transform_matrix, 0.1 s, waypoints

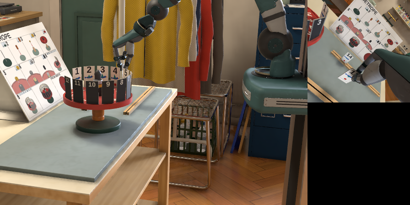R 569 -68 147, 1 -1 -100, 99 -15 1, 0, tips 15 40 125, 16 53 126, 6 44 69. Camera 363 1689 541, 5 -96 -28, -100 -6 2
matrix: 0.149 0.989 0.009 0.569 0.989 -0.149 -0.010 -0.068 -0.009 0.010 -1.000 0.147; gripper: 0.000; thumb: 0.015 0.040 0.125; index: 0.016 0.053 0.126; middle: 0.006 0.044 0.069

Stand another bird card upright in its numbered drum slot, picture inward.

matrix: 0.066 0.997 0.028 0.623 0.998 -0.067 0.015 -0.009 0.017 0.027 -0.999 0.166; thumb: 0.016 0.046 0.123; index: 0.017 0.048 0.124
